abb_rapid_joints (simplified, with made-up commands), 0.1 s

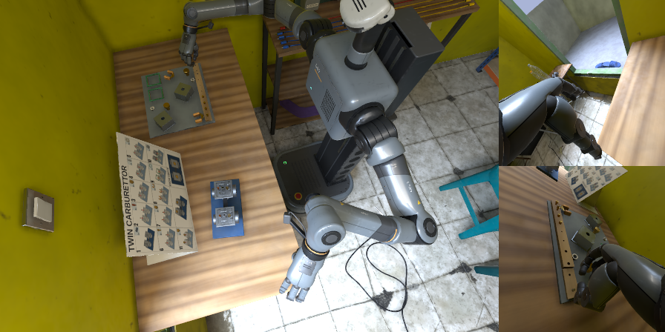R joints 13 76 -8 79 107 -71 -58, 527 -520 48, 0 1 -100, 67 75 1, 4, tips 17 32 108, 25 61 109, 6 44 74, -13 41 66. L joints -15 71 34 130 51 -103 65, 423 509 239, 1 0 -100, -64 -77 0, 96, tips 17 13 122, 29 -106 123, 6 -107 125, -18 -107 121. Torso joints 605. Base. Camera 523 502 1064, -8 -38 -92, -96 29 -3
T_ROB_R: MoveAbsJ [12.6,76.4,-7.6,79.3,107.5,-70.8,-57.8], v10, fine, tool0;
T_ROB_R: g_MoveTo 3.9;
T_ROB_R: Set_thumb [17.3,31.8,108.0];
T_ROB_R: Set_index [25.2,60.6,109.2];
T_ROB_R: Set_middle [5.6,43.8,74.3];
T_ROB_R: Set_ring [-13.1,40.6,66.3];
T_ROB_L: MoveAbsJ [-14.8,71.0,34.4,129.8,50.9,-103.3,64.6], v10, fine, tool0;
T_ROB_L: g_MoveTo 96.0;
T_ROB_L: Set_thumb [16.9,12.6,122.0];
T_ROB_L: Set_index [29.1,-106.0,123.5];
T_ROB_L: Set_middle [5.6,-106.9,124.6];
T_ROB_L: Set_ring [-18.0,-107.0,121.0];
Set_torso [605.2];
Set_base [0.0,0.0,0.0];

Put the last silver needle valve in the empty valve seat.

T_ROB_R: MoveAbsJ [13.5,74.8,-8.5,76.5,106.4,-70.9,-60.1], v150, fine, tool0;
T_ROB_R: Set_thumb [17.1,31.4,108.2];
T_ROB_R: Set_index [24.5,60.7,109.1];
T_ROB_R: Set_middle [5.6,43.8,73.9];
T_ROB_R: Set_ring [-13.2,40.6,65.9];
